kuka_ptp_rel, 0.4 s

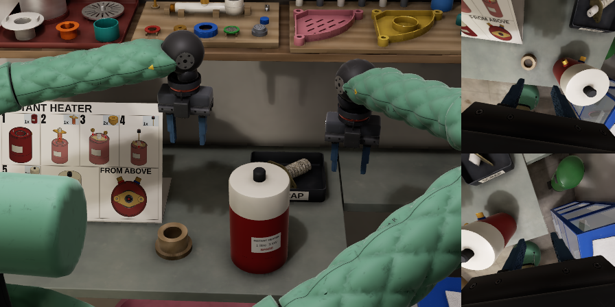R joints -48 130 41 97 -66 74 -148, 801 -414 272, -1 1 -100, 0 -100 -1, 50. L joints 98 20 -86 90 -83 97 -110, 801 -62 312, 0 0 -100, 0 -100 0, 55. Torso joints 638. Camera -481 -397 1182, 81 15 -57, 17 -98 -2

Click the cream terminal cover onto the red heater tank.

END
